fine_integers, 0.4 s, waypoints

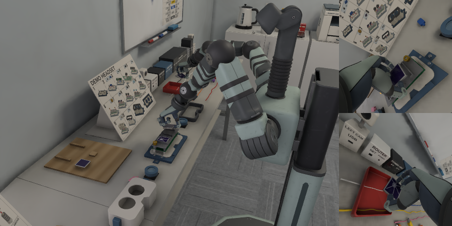R 591 -537 100, 14 -6 -99, 88 -46 15, 25, tips 13 14 91, 13 65 91, 5 38 53, -9 36 47. L 448 10 78, -14 10 -98, -99 -1 14, 25, tips 13 -14 90, 14 -66 91, 6 -38 53, -8 -36 47. Base. Camera 46 1076 752, 31 -83 -47, -93 -37 3
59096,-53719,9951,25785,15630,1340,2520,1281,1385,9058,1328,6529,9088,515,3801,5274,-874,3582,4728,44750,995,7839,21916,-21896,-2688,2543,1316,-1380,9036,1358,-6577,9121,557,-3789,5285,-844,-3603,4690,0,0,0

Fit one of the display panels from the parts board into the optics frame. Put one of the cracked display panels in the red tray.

59915,-56650,6334,25865,15189,1438,1012,1305,1837,8950,1410,6123,9036,516,3803,5266,-871,3545,4802,44749,984,7858,21915,-21896,-2694,1049,1361,-1794,8948,1405,-6119,8978,559,-3792,5278,-842,-3606,4683,-4,-17,2
